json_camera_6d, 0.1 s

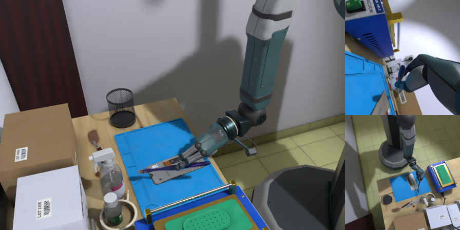R 23 128 890, -73 60 32, -40 -1 -92, 2, tips 15 34 124, 16 59 125, 6 44 69. Camera 720, -3 -79 -61
{"arm": {"position": [0.023, 0.128, 0.890], "rotation": [0.546, 0.800, -0.250, -0.402, -0.011, -0.915], "gripper": 0.002, "thumb": [0.015, 0.034, 0.124], "index": [0.016, 0.059, 0.125], "middle": [0.006, 0.044, 0.069]}}

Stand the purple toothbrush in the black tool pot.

{"arm": {"position": [0.016, 0.110, 0.889], "rotation": [0.529, 0.746, -0.405, -0.477, -0.134, -0.869], "gripper": 0.000, "thumb": [0.016, 0.038, 0.123], "index": [0.017, 0.055, 0.124], "middle": [0.006, 0.044, 0.069]}}
